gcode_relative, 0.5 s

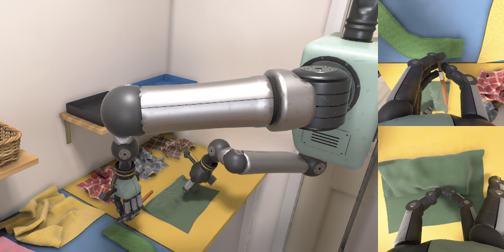R 478 -18 843, 47 -1 -88, 0 -100 1, 0, tips 0 -7 145, 23 94 136, 0 6 147, -23 97 134. L 527 268 883, 1 -1 -100, 100 -7 1, 2, tips 0 8 144, 23 0 144, 0 -11 147, -23 -9 146. Base. Camera -24 854 1549, 47 -79 -41, -84 -54 8

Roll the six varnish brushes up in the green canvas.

T1 G91 G1 X-0.9 Y-6.7 Z0.3 A0.0 B0.0 C0.0 S32.2
T1 M100 (thumb) 0.0 -23.2 1.6
T1 M100 (index) 0.0 9.6 -7.2
T1 M100 (middle) 0.0 23.9 2.6
T1 M100 (ring) 0.0 2.3 -1.8
T2 G91 G1 X-49.0 Y-14.6 Z-0.1 A0.0 B0.0 C0.0 S0.0
